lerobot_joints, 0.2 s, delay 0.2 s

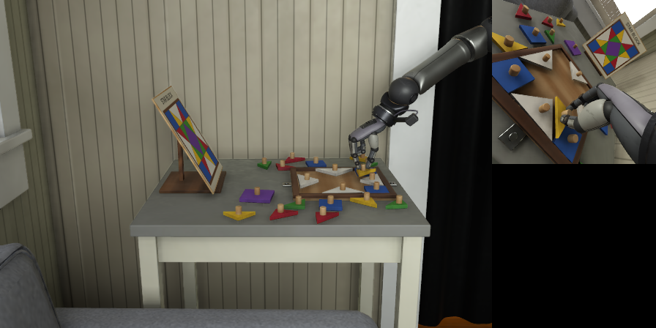R joints 161 59 8 128 -101 -31 44, 448 -204 43, 0 1 -100, 96 30 0, 4, tips 14 26 104, 14 47 106, 5 38 53, -9 36 47. Torso joints 604. Base. Camera 363 1117 406, 27 -93 -27, -96 -27 -2
{"j1.pos": 161.3, "j2.pos": 59.4, "j3.pos": 8.0, "j4.pos": 128.2, "j5.pos": -101.4, "j6.pos": -31.2, "j7.pos": 44.3, "grip.pos": 4, "thumb_x.pos": 13.5, "thumb_y.pos": 26.4, "thumb_z.pos": 104.4, "index_x.pos": 14.0, "index_y.pos": 47.3, "index_z.pos": 105.8, "middle_x.pos": 5.3, "middle_y.pos": 37.8, "middle_z.pos": 52.7, "ring_x.pos": -8.6, "ring_y.pos": 35.9, "ring_z.pos": 47.3, "t1.pos": 604.5, "forward.pos": 0.0, "left.pos": 0.0, "turn_left.pos": 0.0}

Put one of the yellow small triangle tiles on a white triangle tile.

{"j1.pos": 159.4, "j2.pos": 60.1, "j3.pos": 7.6, "j4.pos": 128.7, "j5.pos": -106.9, "j6.pos": -31.2, "j7.pos": 49.3, "grip.pos": 1, "thumb_x.pos": 14.2, "thumb_y.pos": 34.5, "thumb_z.pos": 101.7, "index_x.pos": 14.8, "index_y.pos": 39.3, "index_z.pos": 102.6, "middle_x.pos": 5.3, "middle_y.pos": 37.8, "middle_z.pos": 52.6, "ring_x.pos": -8.6, "ring_y.pos": 36.0, "ring_z.pos": 47.2, "t1.pos": 604.5, "forward.pos": 0.0, "left.pos": 0.0, "turn_left.pos": 0.0}
